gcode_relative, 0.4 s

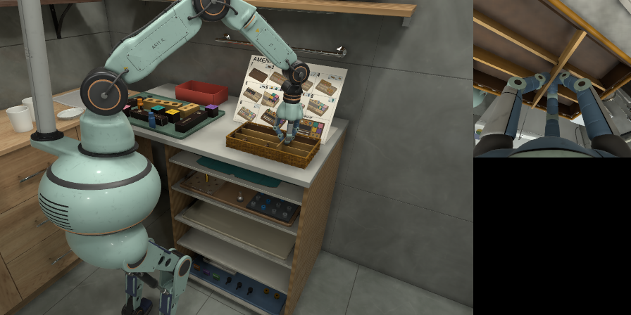R 391 -399 878, -2 1 -100, -3 -100 -1, 1, tips 0 -11 146, 7 4 146, -5 4 147. Base. Camera -613 -718 1390, 77 40 -50, 47 -88 2

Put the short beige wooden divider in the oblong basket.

G91 G1 X-0.2 Y0.5 Z-2.3 A0.0 B0.0 C2.0 S0.0
